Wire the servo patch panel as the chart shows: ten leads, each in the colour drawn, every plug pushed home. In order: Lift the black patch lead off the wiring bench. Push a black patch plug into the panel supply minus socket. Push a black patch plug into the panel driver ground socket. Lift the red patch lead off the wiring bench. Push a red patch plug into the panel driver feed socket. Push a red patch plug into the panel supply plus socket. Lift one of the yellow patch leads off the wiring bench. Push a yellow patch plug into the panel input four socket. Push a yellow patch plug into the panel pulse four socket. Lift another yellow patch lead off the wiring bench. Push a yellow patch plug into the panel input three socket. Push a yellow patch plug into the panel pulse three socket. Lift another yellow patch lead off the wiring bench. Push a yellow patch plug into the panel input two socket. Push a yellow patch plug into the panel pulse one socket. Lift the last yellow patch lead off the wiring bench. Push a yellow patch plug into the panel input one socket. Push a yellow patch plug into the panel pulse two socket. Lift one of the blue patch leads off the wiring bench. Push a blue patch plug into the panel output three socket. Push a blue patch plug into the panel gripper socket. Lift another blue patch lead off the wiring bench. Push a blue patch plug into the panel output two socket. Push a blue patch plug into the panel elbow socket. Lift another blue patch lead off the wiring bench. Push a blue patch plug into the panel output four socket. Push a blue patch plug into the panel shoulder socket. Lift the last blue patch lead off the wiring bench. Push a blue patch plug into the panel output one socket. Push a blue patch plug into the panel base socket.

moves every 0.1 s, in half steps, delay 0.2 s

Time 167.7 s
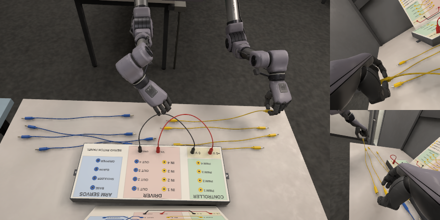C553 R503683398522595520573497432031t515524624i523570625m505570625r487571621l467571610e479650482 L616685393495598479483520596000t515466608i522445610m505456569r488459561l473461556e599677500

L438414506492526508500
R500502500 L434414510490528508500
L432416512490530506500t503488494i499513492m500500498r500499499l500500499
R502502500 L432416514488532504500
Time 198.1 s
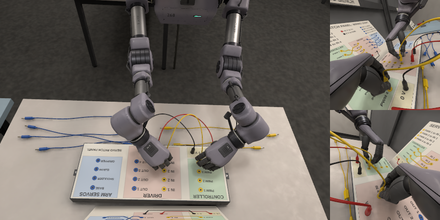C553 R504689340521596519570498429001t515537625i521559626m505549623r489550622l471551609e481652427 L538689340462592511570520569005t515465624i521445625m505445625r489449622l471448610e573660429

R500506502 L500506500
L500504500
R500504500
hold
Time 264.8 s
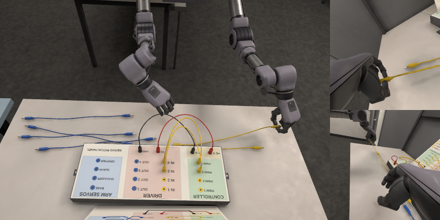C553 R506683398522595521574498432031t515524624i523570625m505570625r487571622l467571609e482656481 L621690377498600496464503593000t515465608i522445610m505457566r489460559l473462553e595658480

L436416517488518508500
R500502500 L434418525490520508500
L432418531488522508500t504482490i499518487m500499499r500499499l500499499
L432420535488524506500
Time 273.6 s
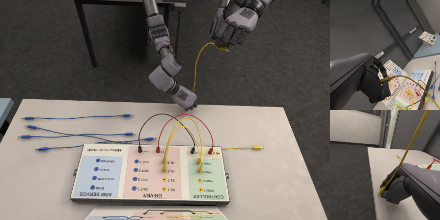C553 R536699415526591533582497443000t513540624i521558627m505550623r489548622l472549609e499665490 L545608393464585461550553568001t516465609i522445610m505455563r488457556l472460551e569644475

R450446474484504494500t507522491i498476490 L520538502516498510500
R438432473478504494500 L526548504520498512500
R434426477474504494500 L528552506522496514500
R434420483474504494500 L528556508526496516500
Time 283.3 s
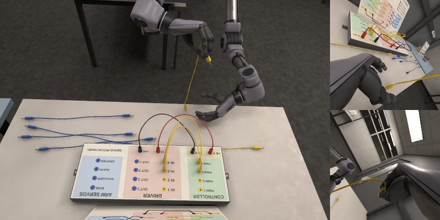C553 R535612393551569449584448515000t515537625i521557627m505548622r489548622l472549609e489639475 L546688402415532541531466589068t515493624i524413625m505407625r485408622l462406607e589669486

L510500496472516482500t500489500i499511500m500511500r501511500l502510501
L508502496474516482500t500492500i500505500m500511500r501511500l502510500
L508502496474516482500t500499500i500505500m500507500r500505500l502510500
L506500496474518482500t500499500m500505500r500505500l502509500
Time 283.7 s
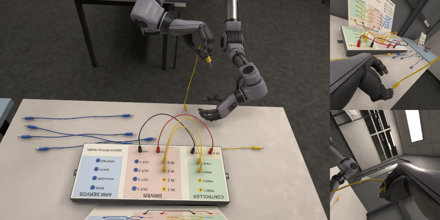C553 R535613393551569449584448515000t515537625i521557627m505548622r489548622l472549609e489639475 L548689402425551542538481590041t515480624i523426625m505422625r486422622l465418610e588666484

R500502500 L506502496476518482500t500502500i500501500m500501500r500504500l501505500
L506504496476518482500t501494499i500503499m500502499l501504500
L504506496476518482500t500501500i500501500m500501500r500501500l500501500
L500506496476518480500t500501500i500499500m500500501l500501500
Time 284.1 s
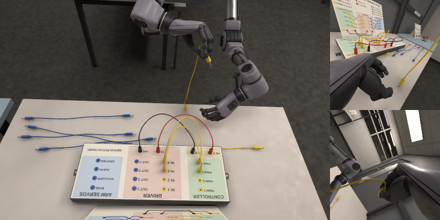C553 R535613393551569449584448515000t515537625i521557627m505548622r489548622l472549609e489639475 L550690401439569540549493587035t515479624i523429625m505428625r487429622l467427609e586664483

L496506496478520478500t500494499i500503500m500502500
L494506498478520478500t500500501i500500501m500501500
L490508498480520478500t500497500i500502500m500502499
L482512500482518476500t500502501i500498500
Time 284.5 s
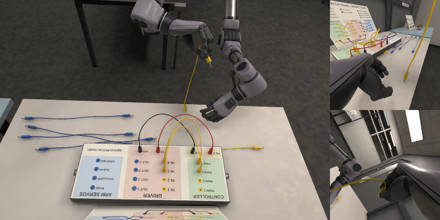C553 R535613393551569449584448515000t515537625i521557627m505548622r489548622l472549609e489639475 L551692399456583534560500580030t515475624i522431625m505429625r487429622l467429609e583662482

L468512502486516474500
L454510506490512474500
L448510510496506484500m500500501
L448514512500500494500
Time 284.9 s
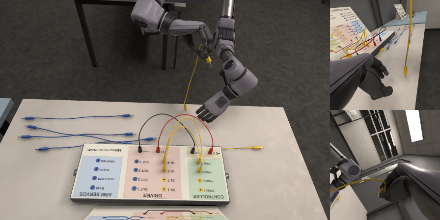C553 R535613393551569449584448515000t515537625i521557627m505548622r489548622l472549609e489639475 L546695400476593527570497571031t515476625i523430625m505430625r487429622l467429609e576661482

L456516514504498498500
L462514518504498498500
L468510520
L472508522
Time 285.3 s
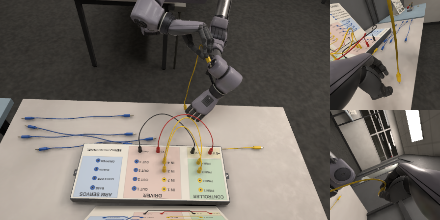C553 R535613393551569449584448515000t515537625i521557627m505548622r489548622l472549609e489639475 L536698403481594528570493571032t515477625i523430625m505430626r487429622l467429609e567661484

L482504518
L492500512
L496500506
hold
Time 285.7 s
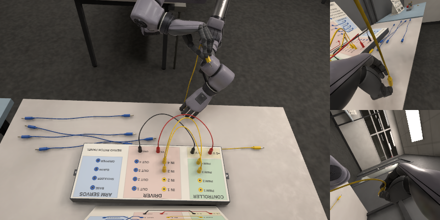C553 R534613393551569449584448515000t515537625i521557627m505548622r489548622l472549609e489639475 L531699407482594528570493571032t515477625i523430625m505430626r487429622l467429609e562665488

hold
hold
L498498502t500498500m500501500r500502500l500502500
L496498506t500493498i500503499m500502499r501507500l501506500
L496500506t500498500i500501500m500502500r500501500l500501500
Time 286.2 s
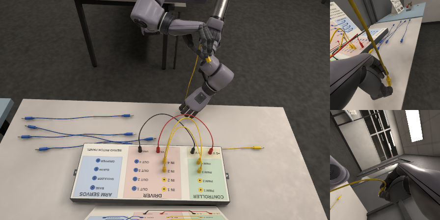C553 R535613393551569449584448515000t515537625i521557627m505548622r489548622l472549609e489639475 L531699407482594528570493571031t515477625i523430625m505430626r487429622l467429609e561665489

Lt500496500i500504500m500505500r500503500l501503500
Lm500505500r500504500l501504500
Lt500496500i500504500m500506500l501505500
Lt500496500i500504500m500505500r500505500l501505500
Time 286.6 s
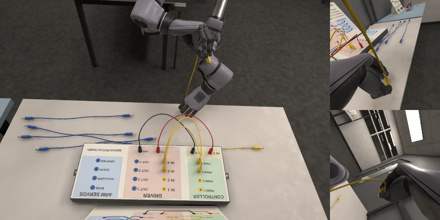C553 R535613393551569449584448515000t515537625i521557627m505548622r489548622l472549609e489639475 L530699408482594528570493571024t515472624i522433625m505434626r487433622l468433609e561666489

Lt500496500i500504500m500505500r500505500l501505500
Lt500496500i500504500m500505500r500505500l501505500
Lt500496500i500504500m500505500r500505500l501505500
Lt500496500i500504500m500505500r500505500l501505500
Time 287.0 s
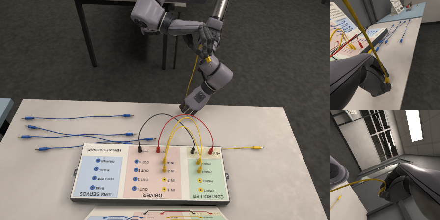C553 R535613393551569449584448515000t515537625i521557627m505548622r489548622l472549609e489639475 L530699408482594528570493571013t515467624i522437625m505441625r488440622l469439609e561666489

Lt500496500i500505500m500506500r500505500l501506500
Lt500497499i500502499m500501499l501503500
Lt501487495i500506498m500503498
Lt503477491i499510496m500505497
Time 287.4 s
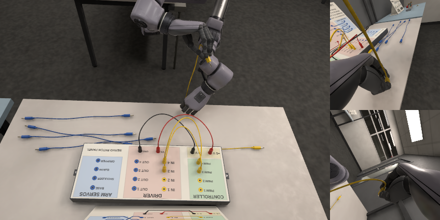C553 R535613393551569449584448515000t515537625i521557627m505548622r489548622l472549609e489639475 L530699408482594528570493571006t515465625i521441626m505446626r489446622l470446610e561666489

Lt503476489i499512495m500506496
R496506498502502500500 L498492502t503477490i499514494m500508496r500501500
R490514496508506502500 L496478504502500500500t503479491i499515494r500502500l500501500
R480528492516510504500 L498460504m500509496
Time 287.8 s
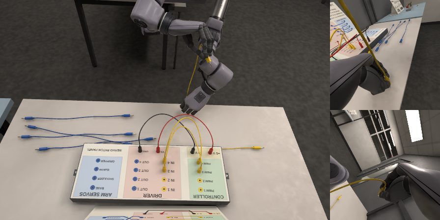C553 R534613393551569449584448515000t515537625i521557627m505548622r489548622l472549609e489639475 L530699408482594528570493571003t515460623i522440625m505445625r489447622l471446610e561666489

R474540488522516506500 L500444500
R468546488526520508500 L504434490496500502500
R466548490528522508500 L506430480490500502500
R464548490530522508500 L512428474484500502500
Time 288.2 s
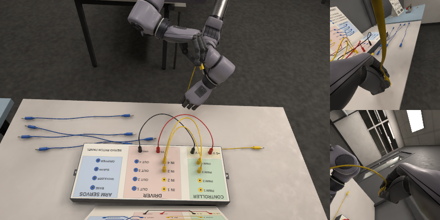C553 R530621391544577454586450499000t515537625i521557627m505548622r489548622l472549609e488641475 L530689409481594528570493571003t514461623i522440625m505445625r489449622l471447610e560664488

R462548492530522508500 L518426470482502502500
R462548494528524506500 L528424468478504502500
R464546494528526506500 L536424468476504504500
R462546496528526506500 L542422468476506504500
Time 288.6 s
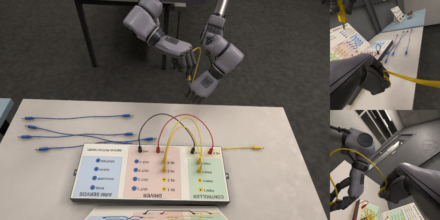C553 R521632390533588466587457474000t515537625i521557627m505548622r489548622l472549609e487643476 L533673402480597516571503571003t514461623i522440625m505445625r489449622l471447610e561659484

R462544498526526506500 L548422466474506502500
R466538498522524506500 L550428468474508500500
R468534500520522506500 L550434472474508500500
R478524502516514504500 L538450480480506500500t505480492i499516494
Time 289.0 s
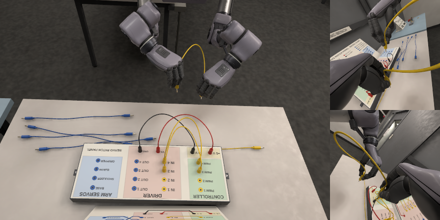C553 R512642390525595480580468450000t515537625i521557627m505548622r489548622l472549609e486646477 L542656394478598498573518566003t514461623i522440625m505445625r489449622l471447610e568654479

R488514502510508502500 L522470490488504498500
R494506500 L510488496
R498502500500502502500
hold
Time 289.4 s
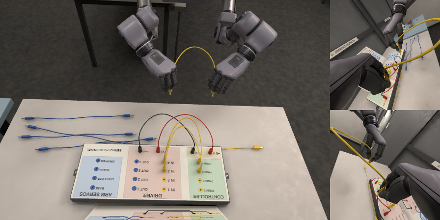C553 R508647390521597487575476439000t515537625i521557627m505548622r489548622l472549609e485648477 L549647390479597487576525560002t516461623i522440625m505446625r489449622l471447610e575649476

L500500500
B501500500
B507500500
B517499500
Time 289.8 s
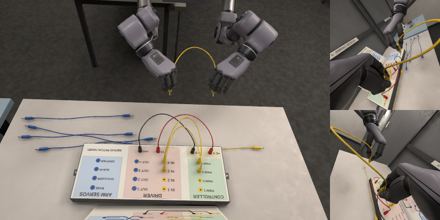C553 R508647390520597487575476439000t515537625i521557627m505548622r489548622l472549609e485648477 L550647390479597487576525560002t516461623i522440625m505447625r489449622l471447610e575649476

B530499500
B542499500
B551498500
B557498500
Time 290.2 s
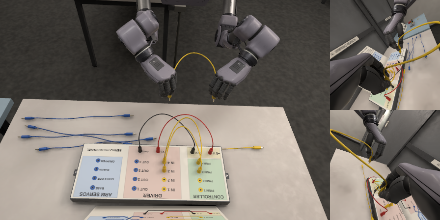C553 R507647382520597487575476439000t515537625i521557627m505548622r489548622l472549609e485648470 L549647381479597487576525560002t516461623i522440625m505447625r489449622l471447610e574649469

B561498500
B564498500
Lt502479492m500506497 B562498500
B560498499
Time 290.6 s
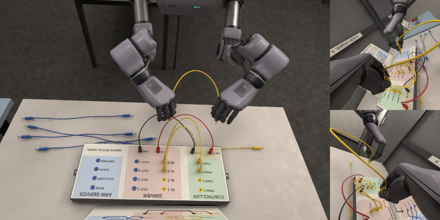C553 R506647355520597487575476439000t515537625i521557627m505548622r489548622l472549609e483648446 L548647355479597487576525560002t516461623i522440625m505447625r489449622l471447610e573649444

L500500500 B553498499
B547498500
B536498500
B524499500
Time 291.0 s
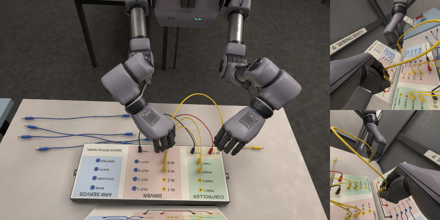C553 R504646330520597487575476439000t515537625i521557627m505548622r489548622l472549609e482648419 L546646329479597487576525560002t515461624i522440625m505446625r489449622l471447610e572649418

hold
hold
hold
hold
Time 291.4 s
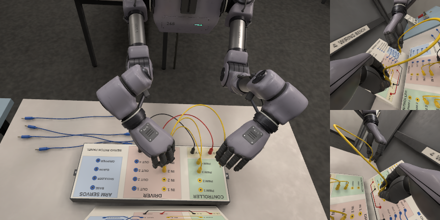C553 R504646321520597487575476439000t515537625i521557627m505548622r489548622l472549609e481648408 L545646320479597487576525560002t515461624i522440625m505446625r489449622l471447610e571649407

hold
hold
hold
hold
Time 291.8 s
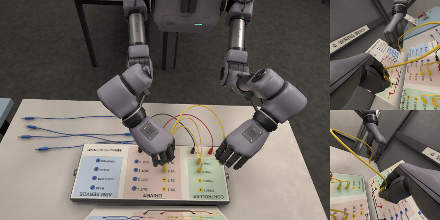C553 R504646322520597487575476439000t515537625i521557627m505548622r489548622l472549609e481648409 L546646321479597487576525560002t515461624i522440625m505446625r489449622l471447610e571649407

R502498492504502500500 L496498488504498502500
R502498484510502500500 L490496474508496504500
R502500478518504502500 L482500456514494508500
R502506474526506504500 L475506446522490512500
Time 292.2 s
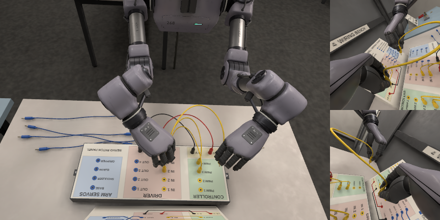C553 R504647321520597489575477437000t515537625i521557627m505548622r489548622l472549609e481647408 L545646320478597489576524561002t515461624i522440625m505446625r489449622l471447610e571648407

R502516478530508504500 L478520452526484512500
R500532486530510504500 L484536462524482510500
R498560494518508502500 L490564478514486508500
R498586500 L496586490502490504500
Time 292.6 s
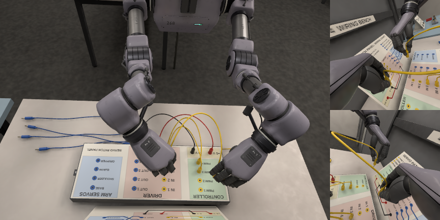C553 R504649317518598508572493431000t515537625i521557627m505548622r489548622l472549609e481632404 L540650310471596504568518571002t515461624i522440625m505446625r489449622l471447610e571631402

R498604510500502500500 L498604506
R500600518500500500500 L500602518500500500500
R500596522 L500598522
R500580522500500502500 L500582524
